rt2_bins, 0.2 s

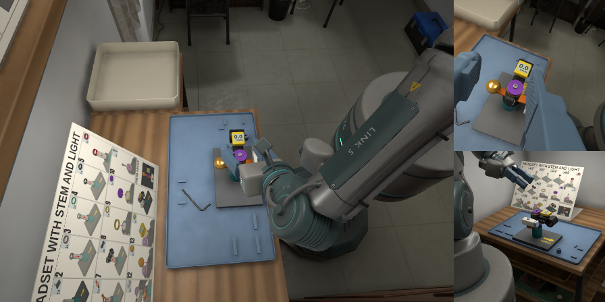R 452 262 273, 35 -74 -57, -91 -42 -1, 56. Camera 464 571 801, 8 -48 -88, -98 -22 3

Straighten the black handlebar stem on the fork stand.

1 128 128 128 128 128 128 96
